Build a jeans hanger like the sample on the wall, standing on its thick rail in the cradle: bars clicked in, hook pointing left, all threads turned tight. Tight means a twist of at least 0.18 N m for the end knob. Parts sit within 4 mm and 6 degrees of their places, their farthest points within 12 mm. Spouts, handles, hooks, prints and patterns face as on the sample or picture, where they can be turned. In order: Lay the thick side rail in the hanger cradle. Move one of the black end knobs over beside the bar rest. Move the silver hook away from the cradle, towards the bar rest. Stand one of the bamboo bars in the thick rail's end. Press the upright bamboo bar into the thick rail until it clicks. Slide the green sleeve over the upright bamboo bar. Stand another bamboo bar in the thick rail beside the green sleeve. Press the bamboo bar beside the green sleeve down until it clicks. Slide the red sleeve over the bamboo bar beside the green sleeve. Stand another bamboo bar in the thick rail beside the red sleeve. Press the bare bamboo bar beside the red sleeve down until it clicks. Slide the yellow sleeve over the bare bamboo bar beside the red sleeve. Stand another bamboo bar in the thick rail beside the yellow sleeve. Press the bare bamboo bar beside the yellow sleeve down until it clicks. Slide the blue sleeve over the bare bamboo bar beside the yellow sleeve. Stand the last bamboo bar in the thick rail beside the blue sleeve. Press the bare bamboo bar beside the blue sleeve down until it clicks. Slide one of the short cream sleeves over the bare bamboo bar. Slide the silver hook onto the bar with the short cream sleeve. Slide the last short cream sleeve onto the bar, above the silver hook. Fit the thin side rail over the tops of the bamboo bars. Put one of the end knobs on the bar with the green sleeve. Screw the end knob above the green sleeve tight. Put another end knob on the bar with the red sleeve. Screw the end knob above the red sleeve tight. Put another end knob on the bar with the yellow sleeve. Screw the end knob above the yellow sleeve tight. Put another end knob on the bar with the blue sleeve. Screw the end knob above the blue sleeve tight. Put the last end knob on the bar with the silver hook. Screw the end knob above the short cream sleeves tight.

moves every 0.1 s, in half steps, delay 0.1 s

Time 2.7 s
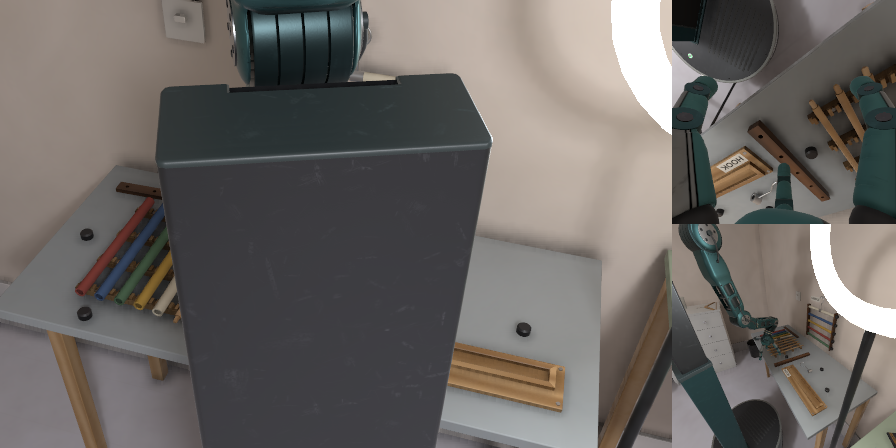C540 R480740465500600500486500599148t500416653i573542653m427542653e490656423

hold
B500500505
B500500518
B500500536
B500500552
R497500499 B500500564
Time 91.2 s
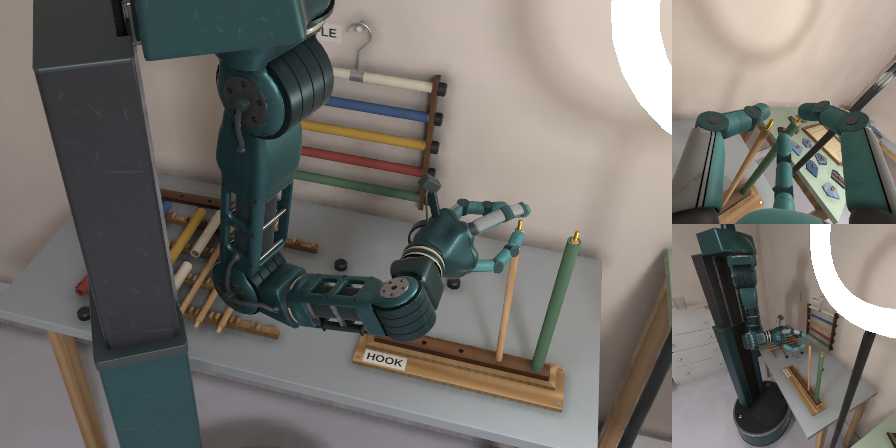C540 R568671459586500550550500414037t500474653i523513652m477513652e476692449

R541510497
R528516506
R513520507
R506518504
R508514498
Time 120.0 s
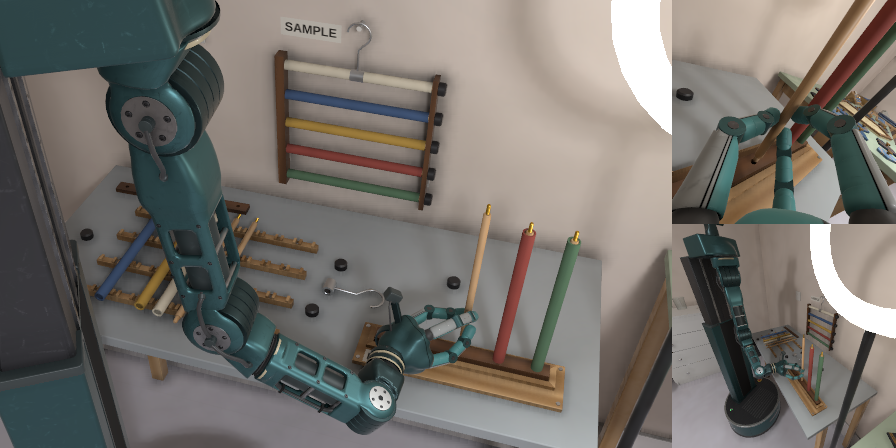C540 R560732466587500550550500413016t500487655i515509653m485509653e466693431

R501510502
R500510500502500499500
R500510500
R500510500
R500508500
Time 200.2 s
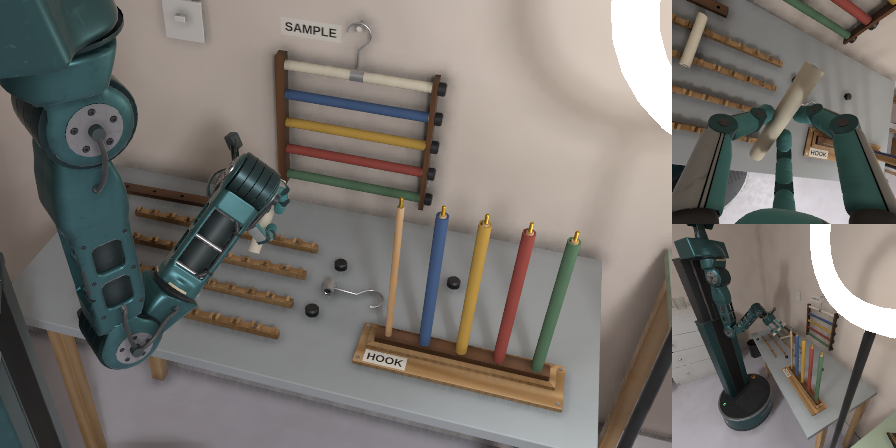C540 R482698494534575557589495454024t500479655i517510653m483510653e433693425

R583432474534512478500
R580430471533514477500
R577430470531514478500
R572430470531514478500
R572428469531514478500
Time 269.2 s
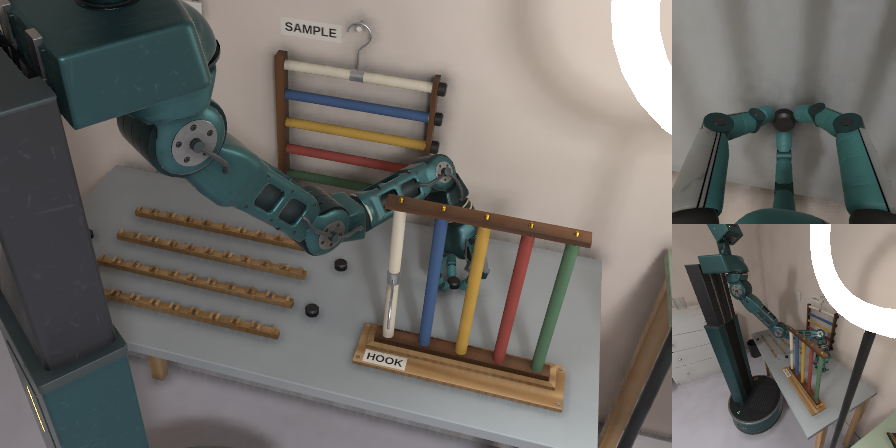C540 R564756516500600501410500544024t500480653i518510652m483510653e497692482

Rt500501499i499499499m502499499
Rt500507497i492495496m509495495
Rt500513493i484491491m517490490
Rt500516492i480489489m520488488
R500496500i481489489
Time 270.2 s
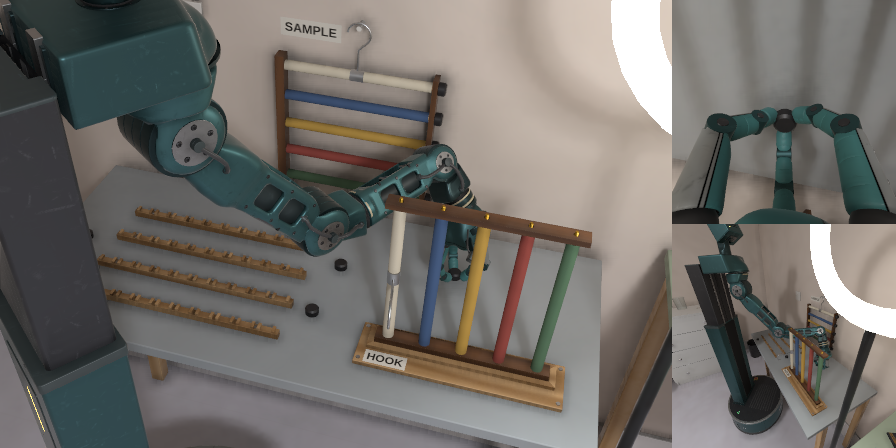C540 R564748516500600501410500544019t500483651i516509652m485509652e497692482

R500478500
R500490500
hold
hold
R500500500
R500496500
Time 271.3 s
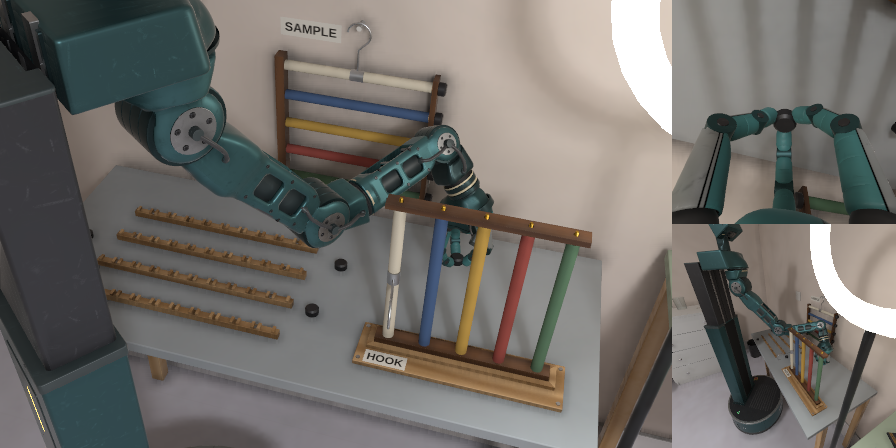C540 R564739516500600501410500544019t500483651i516509652m485509652e497688482

R500444500e501452502
R500446500e501454502
R500452500e501456502
R500458500e500456500
R500460500e500454500
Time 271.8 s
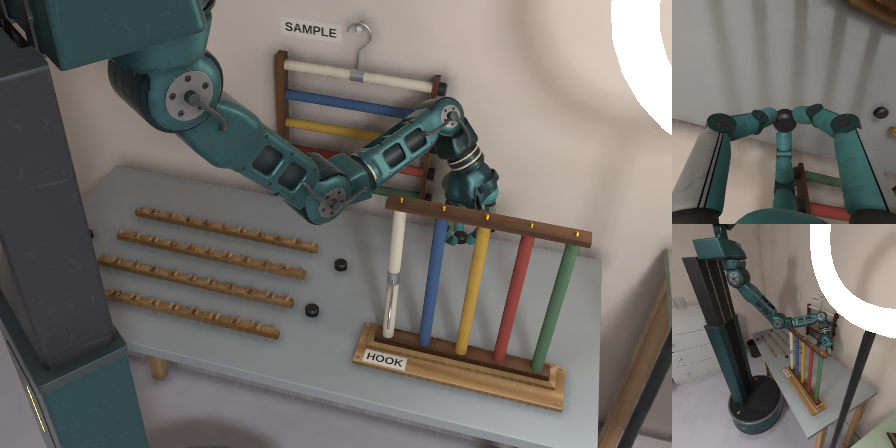C540 R564726516500600501410500544019t500483651i516509652m485509652e497676482

R500454500e500454500
R500456500e500454500
R500454500e500454500
R500456500e500454500
R500454500t500514493i480489488m519490488e500454500
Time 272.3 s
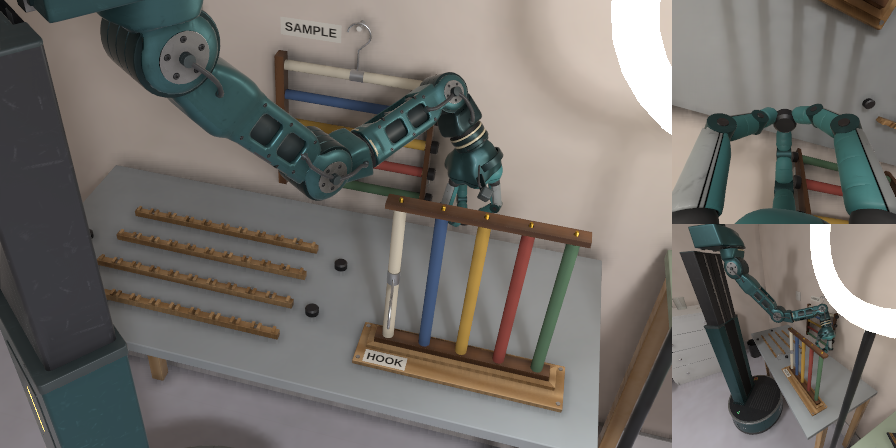C540 R564714516500600501410500544019t500483651i516509652m485509652e497664482

R500454500m519490488e500454500
R500454500m519491489e500454500
R500456500m519491489e500456500
R500458500m519491489e500456500
R500464500m519491489e500456500
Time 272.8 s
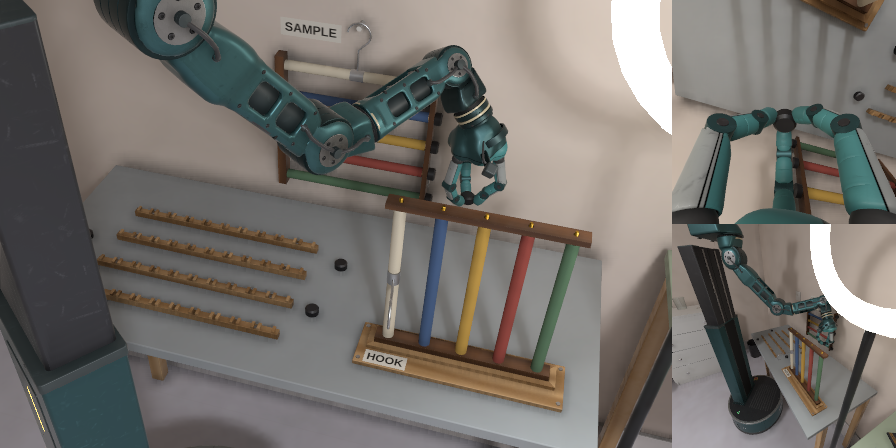C540 R564702516500600501410500544019t500483651i516509652m485509652e497650482

R500476500m519491489e500464500
R499488498m519491489e500482500
Rm519491489
Rm519491489
Rm519491489
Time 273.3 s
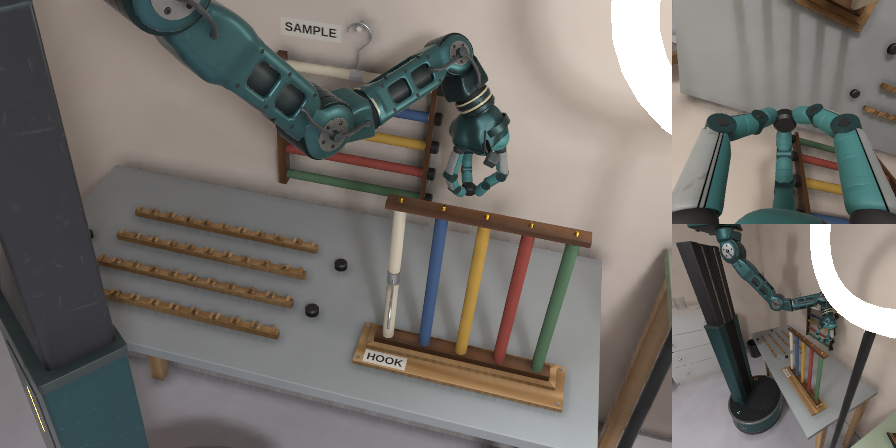C540 R564699516500600501410500544019t500483651i516509652m485509652e497646482

Rm519491489
Rm519491489
R503494496m519491489
R508488489500498500500m519491489
R517474476500496500500m519491489
R524462463498492501500m519491489
R534448447498490501500m519491489
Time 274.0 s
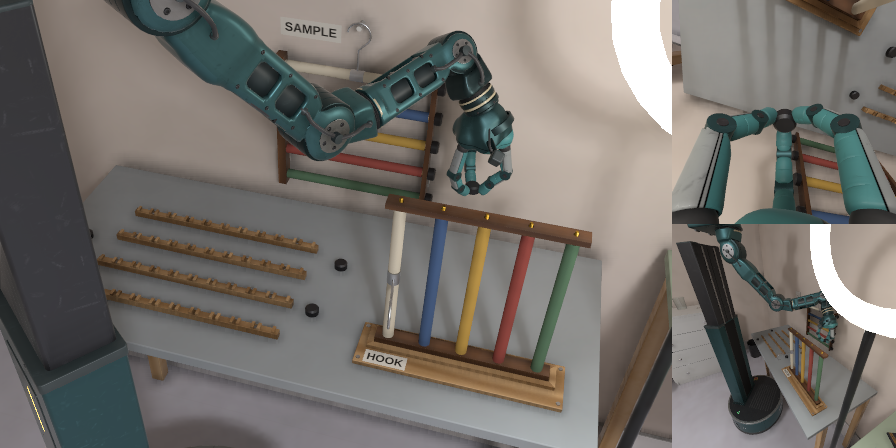C540 R566695512500600501409500542019t500483651i516509652m485509652e498646480

R540438437500488500500m519491489
R543432429500486500500m519491489
R543434429498486501500m519491489
R544434427498486501500m519491489
R543438425500486500500m519491489
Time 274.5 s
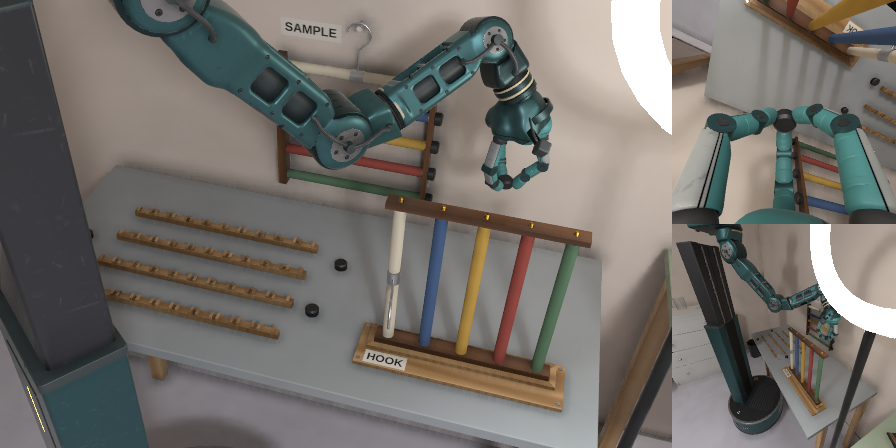C540 R576681498500600500405500533019t500483652i516509652m485509652e504644474

R542444419500486500500m519491489
R540450415500486500500m519492489
R537460410500486500500m519492489
R536474406500486500500m519492489
R529492411499488498500m519492489
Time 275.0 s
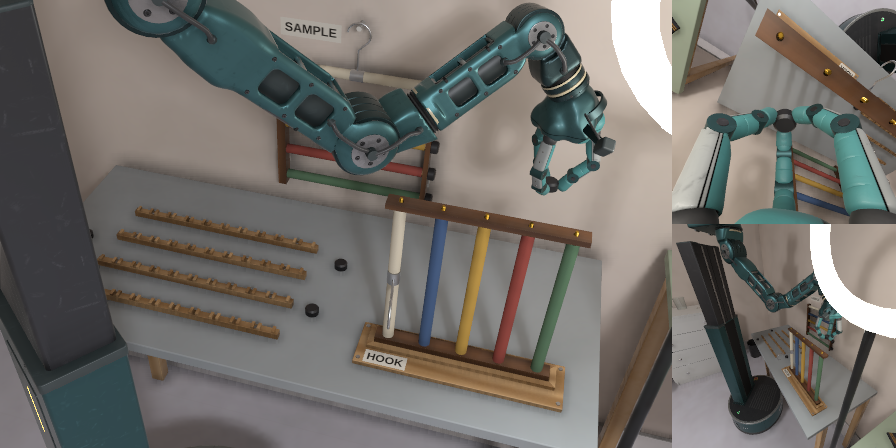C540 R587667477499600500402499521019t500483651i516509652m485509652e513640464

R523506426499490498500m519492489
R516512447499492498500m519492489
R511510468m519492489
R504506485500498500500m519492489
Ri480488488m519492490
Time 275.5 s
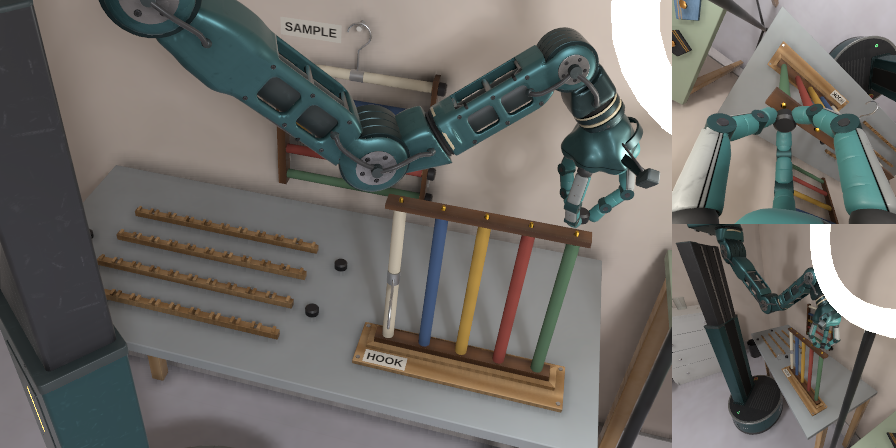C540 R593668459500600499401500512019t500483651i516509651m485509652e516639455

Rm519492490
Rm519492490
Rt501514493m519492489
R501504502t501514493m519492489
R502512504t501514493m519492489
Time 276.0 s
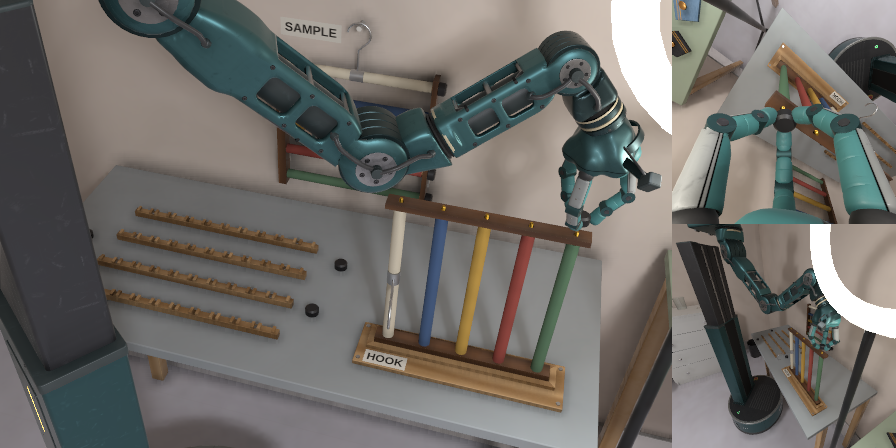C540 R593668459500600500401500512019t500483651i516509651m485509652e516639455

R502518504t501514493m519492489
R502518504m519492490
R501514502m519492490
R499512503m519492490
R500512500m520492490
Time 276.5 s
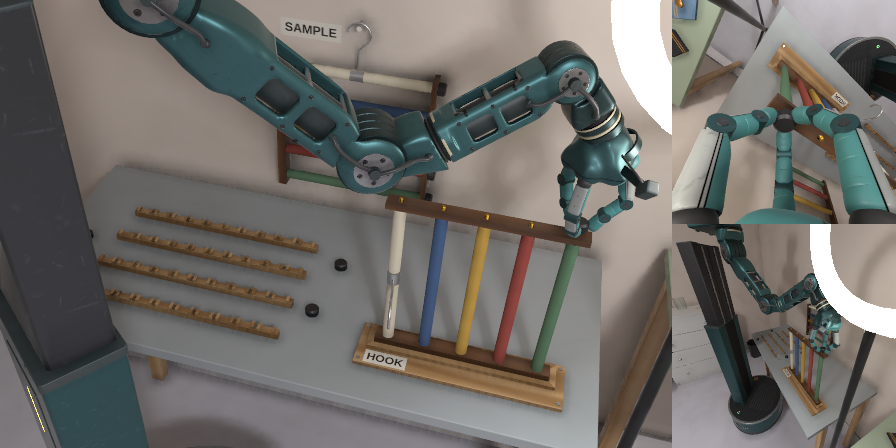C540 R593672460500600500401500512019t500483651i516509651m485509652e515640455

R500512500500502500500t501514493m520492489
R500510500500536500500i481488488m520492489
R500510500500578500500i481488488m520492489
R500508500500604500500t501514494i481488489m520492490
R502508499501612502500t501514494i481488489m520492490
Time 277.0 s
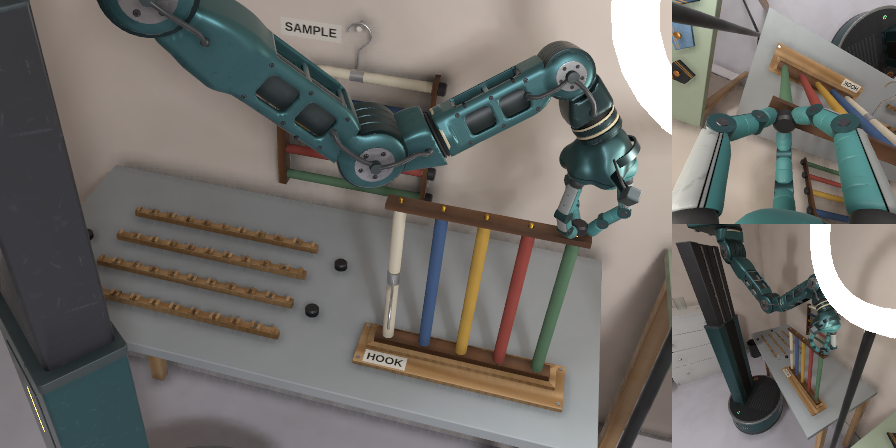C540 R593673460501600500411501545019t500483651i516509651m485509652e516639457

R502508499501612502500i481488489m520492490
R499508498498614501500t501514493i481488489m520492489
R497508499498612501500t501514493i481488489m520492489
R496508497499610503500t501514493i481488489m520492489
R496508497499578503500t501514493i481488489m520492489
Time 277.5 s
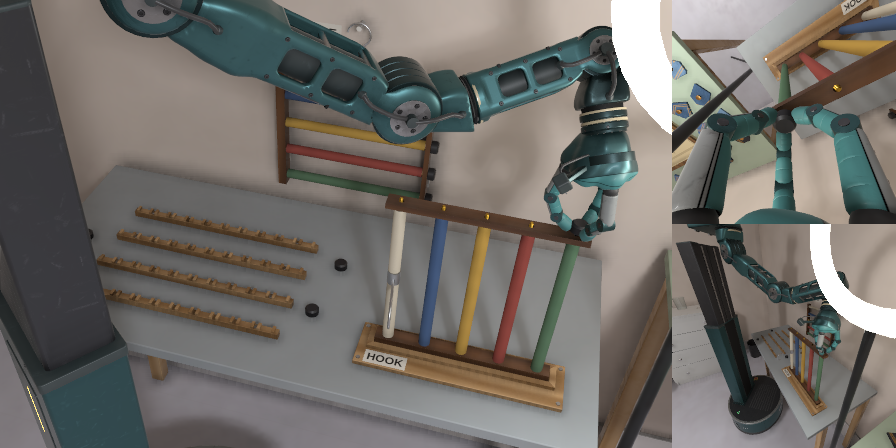C540 R593673460501600500496500600019t500483651i516509651m485509652e528621463

R496508497498536501500t501513493i481488489m520492489
Rt501513493i481488489m520492489
Rt501513494i481488489m520492489
Rt501513494i481488489m520492489
R498502501t501513494i481488489m520492489
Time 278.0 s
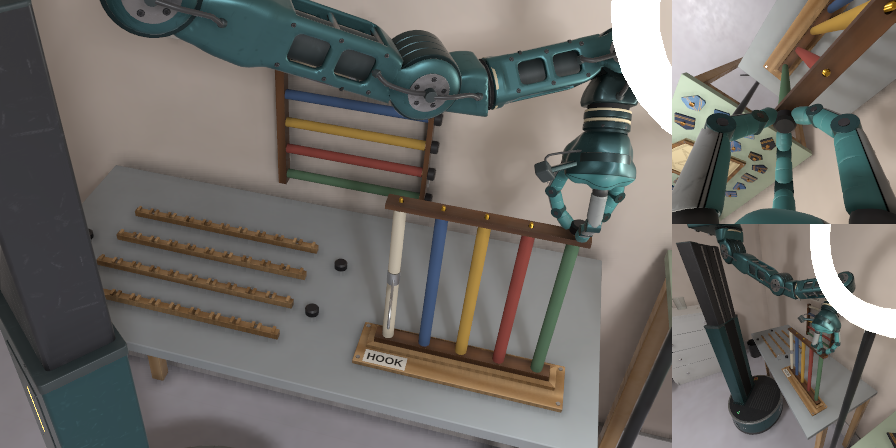C540 R593673459501600500512500599019t500483651i516509651m485509652e530616463

R498492501t501513494i481488489m520492489
R500478500t501514494i481488489m520492489
R500464500m520492489
R500470500501474502500t501514493m520492489
R500484504501432502500t501514493i481488488m520492489
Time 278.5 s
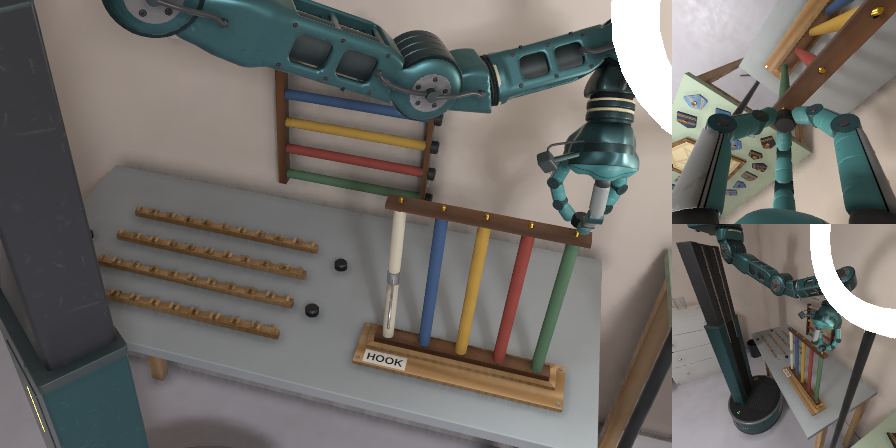C540 R593668459500600500506500600019t500483652i516509651m485509652e530617463

R500498504500400500500t501514493i481488488m520493489
R499500503500390500500t501514493i481488488m520493489
R497500499500388500500t501514493i481488488m520493489
R497500499500388500500t501514493i481488488m520493489
R499502498500390500500t501514493m520493489
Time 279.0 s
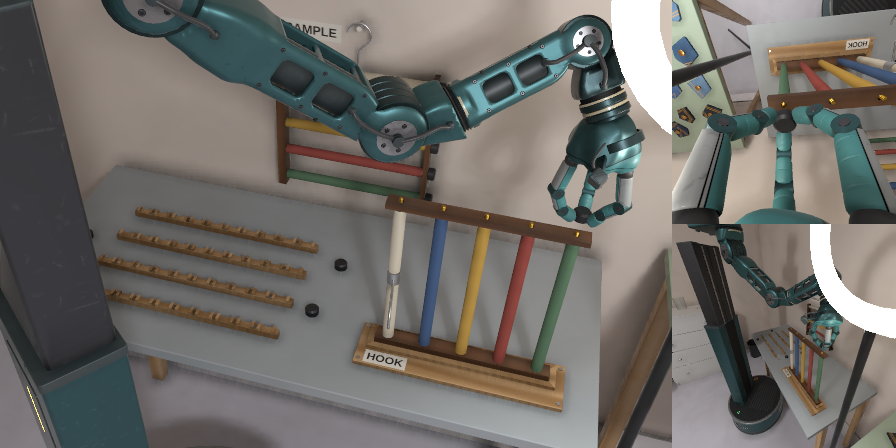C540 R593667460500600500423500564019t500483652i516509651m485509652e519634460

R500500500500390500500t501514493m520493489
R499500498499416498500t501514493m520493489
R500500500499458498500t501514493m520493489
Rt501514493m520493489
Rt501514493m520493489
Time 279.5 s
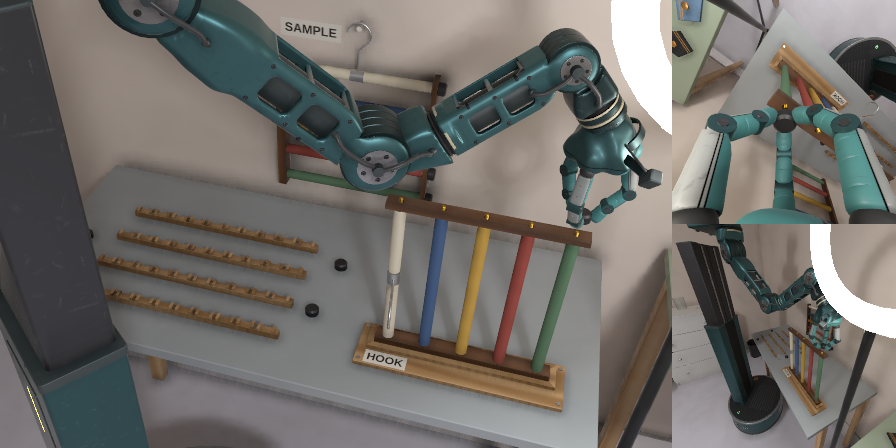C540 R593667460500600499401500512019t500483652i516509651m485509652e516639455

Rt501514493m520493489
R499504498t501514493m520493489
R499512498t501514493m520493489
R499518498t501514493m520493489
R500520500t501514493m520493489
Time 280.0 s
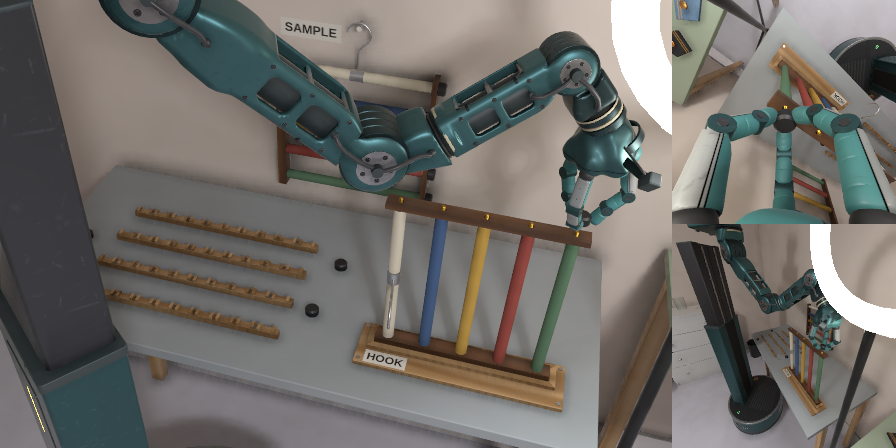C540 R593669460500600499401500512019t500483652i516509651m485509652e516639455

R500518500t501514493m520493489
R498516501t501513493m520493489
R498512501t501513493m520493489
R500512500t501513493m520493489
R500508500502526499500t501513493m520493489
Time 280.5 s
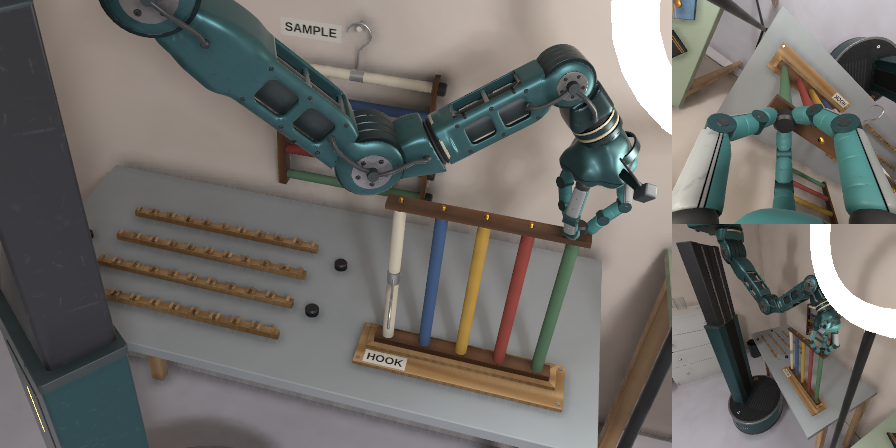C540 R593673460500600499401500512019t500483651i516509651m485509652e515640455

R500506500500570500500t501513494i481488489m520493490
R500502500500600500500t501513494i481488489m520493490
R500502500500610500500t501513494i481488489m520494490
R500502500500612500500t501513494i481488489m520494490
R499502498498612501500t501513494i481488488m520494490
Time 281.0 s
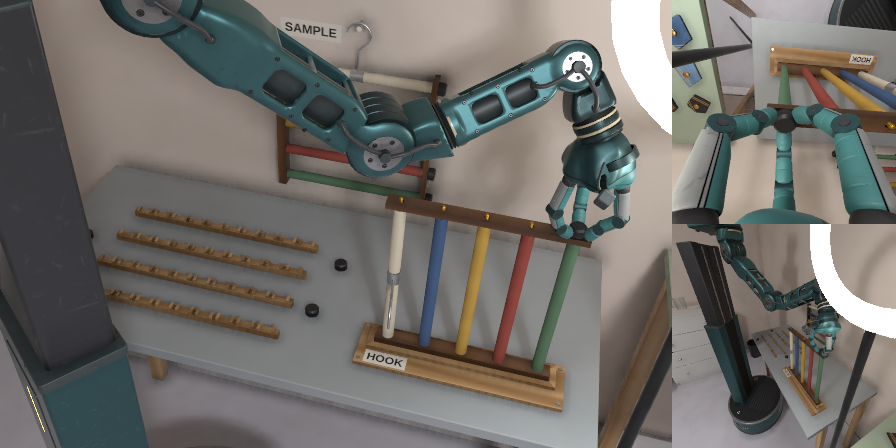C540 R593674459500600501432500573019t500483651i516509651m485508652e518636459

R499500498498612501500t501513494i481488488m520494490
R499500498500610500500t501513494i480488488m520494490
R499500498500584500500t501513494i481488489m520494490
R497500499498542501500t501513494i481488489m520494490
Rt501513494i481488488m519494490
